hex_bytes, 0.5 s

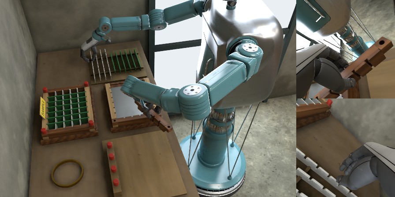R -327 994 1368, 0 100 0, -97 0 -23, 12, tips 15 33 124, 21 60 125, 4 60 125. L 17 939 893, -5 100 -3, -78 -6 -63, 19, tips 15 -30 124, 21 -64 125, 4 -64 126. Base. Camera 1065, 0 69 73, 100 0 0

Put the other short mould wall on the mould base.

800800800800800800DF680080080080080080080080080035C67E804770836384F53800800800800800800800800800800800800
